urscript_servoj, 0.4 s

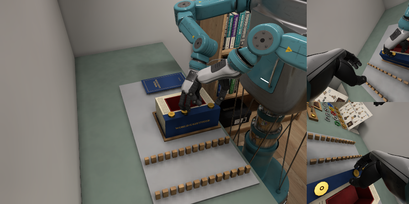R joints 87 16 -93 104 49 -66 62, 457 54 148, 0 0 -100, 82 57 0, 35, tips 15 22 124, 23 71 126, 6 72 125. L joints 113 62 -92 115 85 -66 31, 483 228 311, 0 0 -100, -90 43 0, 35, tips 16 -22 124, 24 -72 126, 7 -72 125. Torso joints 359. Base. Camera 756 698 748, -18 -75 -64, -96 28 -5
servoj([1.5129, 0.2746, -1.6289, 1.8174, 0.8481, -1.1586, 1.0759]) # right
rq_move(162) # right
set_thumb([0.015, 0.022, 0.124]) # right
set_index([0.023, 0.071, 0.126]) # right
set_middle([0.006, 0.072, 0.125]) # right
servoj([1.9650, 1.0810, -1.6094, 2.0096, 1.4812, -1.1504, 0.5456]) # left
rq_move(162) # left
set_thumb([0.016, -0.022, 0.124]) # left
set_index([0.024, -0.072, 0.126]) # left
set_middle([0.007, -0.072, 0.125]) # left
set_torso([0.359])
set_base([0.000, 0.000, 0.0000])

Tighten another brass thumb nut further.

servoj([1.5477, 0.3302, -1.6590, 1.8212, 1.0076, -0.9629, 0.7451]) # right
servoj([1.9681, 1.0810, -1.6076, 2.0096, 1.4836, -1.1537, 0.5453]) # left
rq_move(161) # left
set_thumb([0.015, -0.021, 0.124]) # left
set_torso([0.358])
